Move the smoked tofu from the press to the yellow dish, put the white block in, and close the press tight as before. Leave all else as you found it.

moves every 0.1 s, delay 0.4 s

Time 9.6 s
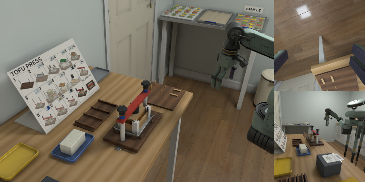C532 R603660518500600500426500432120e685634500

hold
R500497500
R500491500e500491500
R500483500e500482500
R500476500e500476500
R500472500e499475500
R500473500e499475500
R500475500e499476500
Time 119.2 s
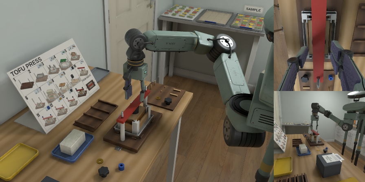C532 R502658486500600500411500545048e589613507

hold
hold
hold
R500500500500500500470
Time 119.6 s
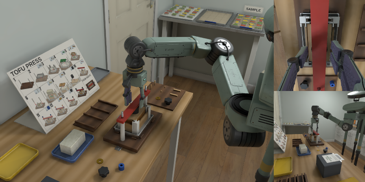C532 R502664485500600500411501545048e588617509

hold
hold
hold
hold
hold
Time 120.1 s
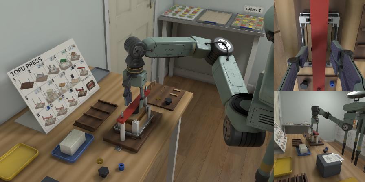C532 R502664485500600500411500545046e588617509

hold
hold
hold
hold
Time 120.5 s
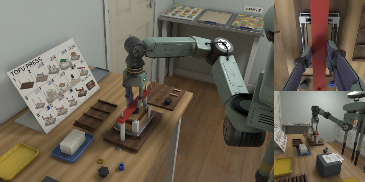C532 R502664485500600500411500545030e588617509

R500492500
R500484500
R500478500
R500477500
R500477500
R498478501
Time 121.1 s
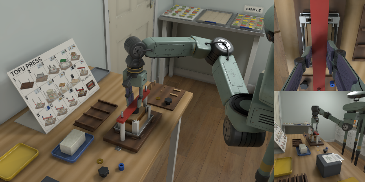C532 R502663485500600500411501545030e588617509

R491483504
R483488508
R472500514
R463511518
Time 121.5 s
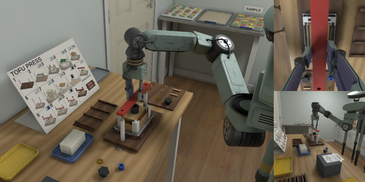C532 R502654485500600500411500545030e587613507

R457521520
R456526521
R457529521
R457531522
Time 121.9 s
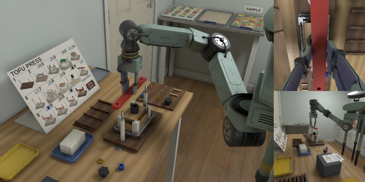C532 R495650489501600499411501545030e581611506

R457533521
R458534520
R459535519
R461535519
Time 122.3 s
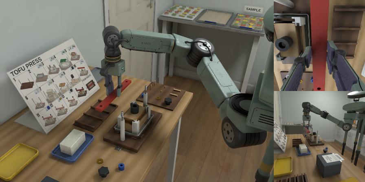C532 R478660497501600499411502545030e565617505

R465534518
R471531514
R481526509
R489520505
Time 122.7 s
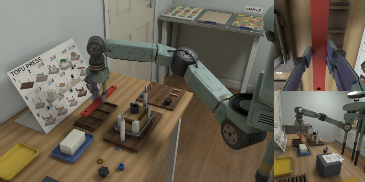C532 R461673506501600499411501545030e550626500

R496513503
R499507501500500501512
R500502500
hold
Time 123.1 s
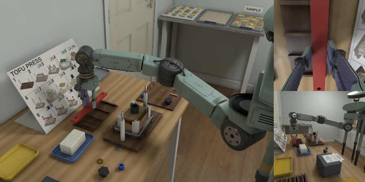C532 R449686511501600499411501545030e537634494

hold
hold
hold
R501491499
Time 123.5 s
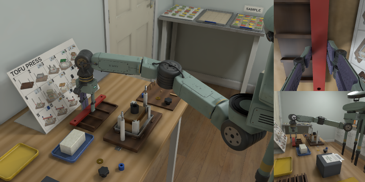C532 R448690512500600500411500545035e537636494

R503481498500500500529
R511473495
R522472490
R535472484
R543473479
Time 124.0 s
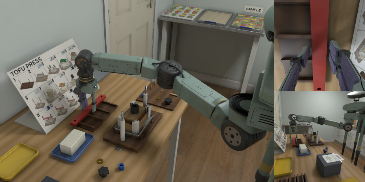C532 R448689512500600499411500545042e537636494

R548475477
R549479477
R550481476
R550483476
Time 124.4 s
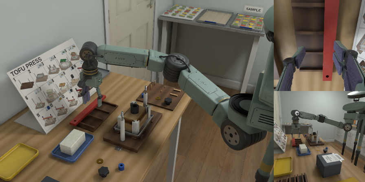C532 R456678508499600500411500545064e546629499

R550484475
R550487476
R545491478
R537498482
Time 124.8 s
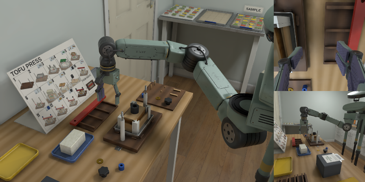C532 R476669498499600500411499545071e566622506

R523509489
R511519495
R502524498
R500523499
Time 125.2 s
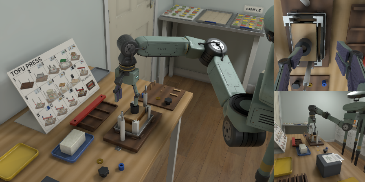C532 R496663488499600500411499545071e583618509

R500518500
R500511500
hold
R500501500
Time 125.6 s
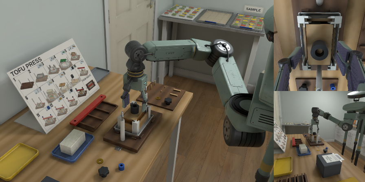C532 R502669485500600500411500545071e589620510

hold
hold
R500500500500501500476
hold
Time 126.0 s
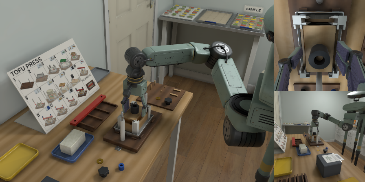C532 R502675485500600499411500545071e588622511

hold
hold
hold
hold
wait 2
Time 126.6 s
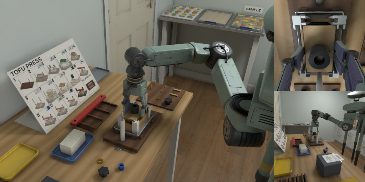C532 R502675485500600499411500546059e589622511

hold
hold
R500492500
R499485501
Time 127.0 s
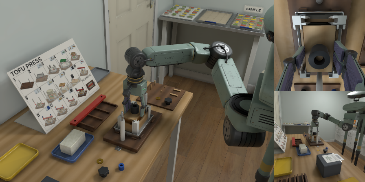C532 R502675485500600499411500546058e589622511

R493481503
R485482507
R473487513
R464493518
R457500521501500500500
R454506522
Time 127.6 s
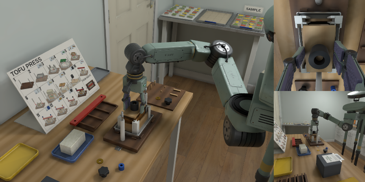C532 R501670486500600499411500546058e588620510

R455513522
R457520521
R461528519
R466534516
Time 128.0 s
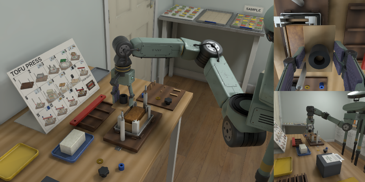C532 R488666493501600499411501546058e575620508

R477537511
R486536507
R494529504
R498519501
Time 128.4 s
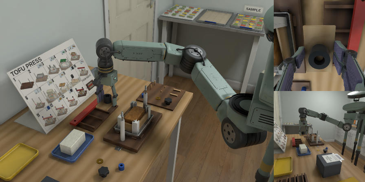C532 R472672500501600499411501546058e559625505

R500512500
R500507500500500500510
hold
hold
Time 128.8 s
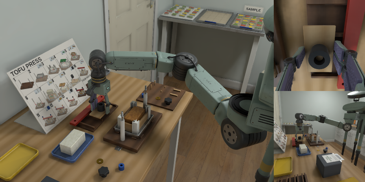C532 R463688505500600500411500546058e553632504

hold
hold
hold
R500492500
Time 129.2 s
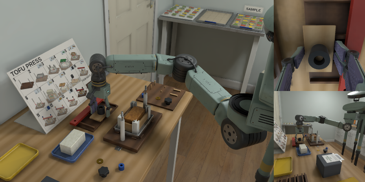C532 R463691505500600500411500546063e553634505

R500483500
R500476500
R501475499
R503474498
R508472496500500500503
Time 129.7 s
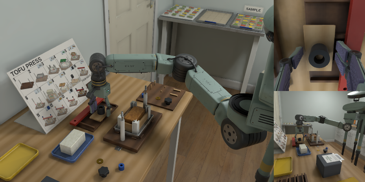C532 R463689505500600500411500546068e553634504

R520471491
R532475485
R541479480
R546485478
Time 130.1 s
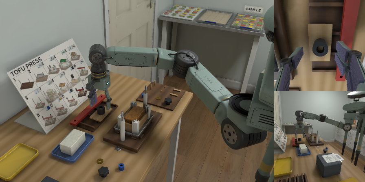C532 R464679504500600500411500546068e554629503

R547491478
R547495477
R543500479
R539505481
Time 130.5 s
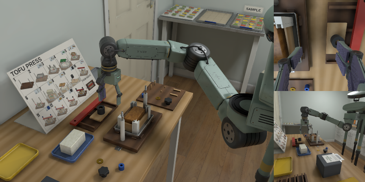C532 R478669497499600501411499546071e565622506

R528509486
R517511492
R507507496
R502503499
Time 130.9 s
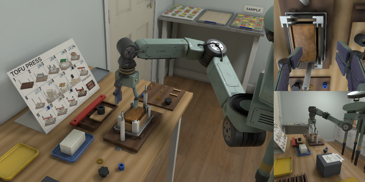C532 R494667489499600501411499546071e581619509

hold
hold
R500508500
R500514499
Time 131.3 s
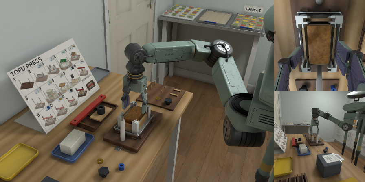C532 R502670485500600500411500546071e588620510

R500516499
R499513500
R500509500
R500506500
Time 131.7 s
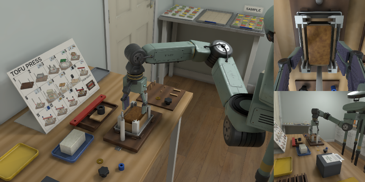C532 R502672485500600500411500546071e588621510

hold
hold
R500500500500499500472
hold
